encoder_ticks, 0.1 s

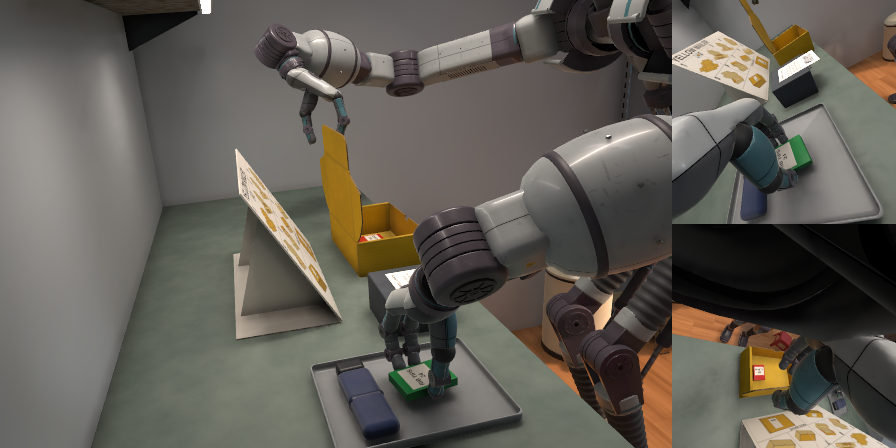R joints 100 34 -61 79 113 -111 -111, 731 -146 264, 8 20 -98, -93 37 0, 39, tips 21 28 153, 30 88 155, 6 88 154. L joints 84 77 -76 83 125 -59 -82, 632 546 43, 1 -1 -100, -34 94 -2, 49, tips 21 -22 153, 29 -91 154, 5 -92 154. Torso joints 441. Base. Camera 751 1185 489, -2 -95 -32, -100 5 -8
3187,2438,1353,2944,3330,788,784,39,21,28,153,30,88,155,6,88,154,3001,2927,1182,2992,3472,1377,1116,49,21,-22,153,29,-91,154,5,-92,154,441,0,0,2048

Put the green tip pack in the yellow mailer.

3187,2438,1353,2944,3330,788,784,39,22,29,153,30,87,155,6,88,154,3020,2952,1198,3075,3440,1378,1194,34,24,-57,144,29,-69,148,6,-82,151,441,0,0,2048
